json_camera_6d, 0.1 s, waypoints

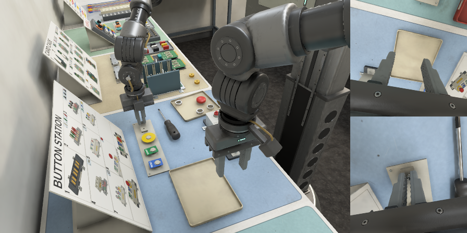R -127 14 945, 8 78 62, 95 -25 19, 8. L 126 113 558, 7 78 62, -95 25 -20, 46. Base. Camera 617, -8 -78 -62
{"right": {"position": [-0.127, 0.014, 0.945], "rotation": [-0.309, -0.576, 0.757, 0.948, -0.254, 0.194], "gripper": 0.008}, "left": {"position": [0.126, 0.113, 0.558], "rotation": [0.313, 0.576, -0.755, -0.947, 0.251, -0.201], "gripper": 0.046}, "base": [0.000, 0.000, 0.000]}

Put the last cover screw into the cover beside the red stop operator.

{"right": {"position": [-0.129, 0.003, 0.936], "rotation": [-0.309, -0.573, 0.759, 0.948, -0.252, 0.196], "gripper": 0.000}, "left": {"position": [0.127, 0.113, 0.559], "rotation": [0.313, 0.576, -0.755, -0.947, 0.251, -0.201], "gripper": 0.046}, "base": [0.000, 0.000, 0.000]}
